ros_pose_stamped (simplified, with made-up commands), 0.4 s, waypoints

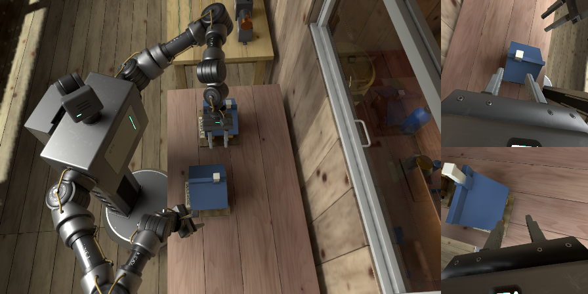R 458 -154 206, 40 41 -82, 71 -71 0, 47. L 458 116 328, 20 -51 -84, -93 -37 0, 47. Base. Camera 617 -417 1428, -12 43 -90, 96 29 1
right_pose: {position: {x: 0.4581, y: -0.1539, z: 0.2059}, orientation: {x: -0.881, y: -0.366, z: -0.277, w: 0.116}}
right_gripper: {position: 0.0466}
left_pose: {position: {x: 0.4585, y: 0.1163, z: 0.3276}, orientation: {x: 0.793, y: -0.539, z: 0.234, w: 0.162}}
left_gripper: {position: 0.0466}
base: {forward: 0.0000, left: 0.0000, turn_left: 0.000}

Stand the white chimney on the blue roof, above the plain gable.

finished: true
